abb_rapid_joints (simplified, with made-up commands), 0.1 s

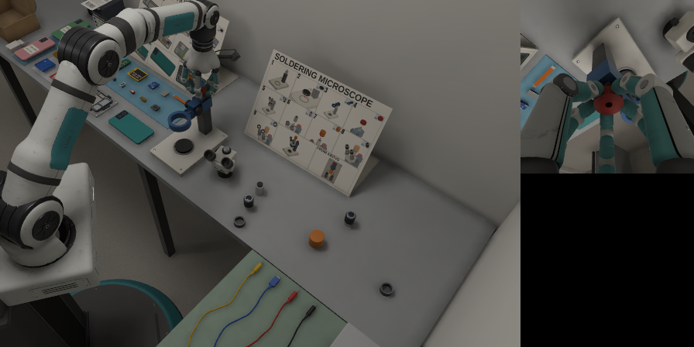R joints -45 45 67 2 76 -166, 506 455 958, -12 -7 -99, -85 -50 14, 30, tips 0 -21 146, 22 -8 147, 15 19 146, -14 18 147, -21 -7 146. Torso joints 637. Base. Camera 386 -641 1930, 17 59 -79, 97 -26 2
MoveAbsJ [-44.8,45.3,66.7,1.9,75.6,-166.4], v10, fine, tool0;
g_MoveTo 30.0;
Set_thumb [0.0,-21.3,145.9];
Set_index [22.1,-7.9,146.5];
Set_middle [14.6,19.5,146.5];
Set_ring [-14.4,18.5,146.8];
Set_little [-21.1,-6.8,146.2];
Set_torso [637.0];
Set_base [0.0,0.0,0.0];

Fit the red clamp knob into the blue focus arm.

MoveAbsJ [-44.8,45.7,67.0,2.0,74.9,-166.4], v40, fine, tool0;
g_MoveTo 15.0;
Set_thumb [0.0,-9.0,139.6];
Set_index [4.1,0.9,135.7];
Set_middle [2.2,3.5,136.0];
Set_ring [0.1,4.1,135.8];
Set_little [-4.1,-1.8,136.9];
Set_base [0.0,0.1,0.0];
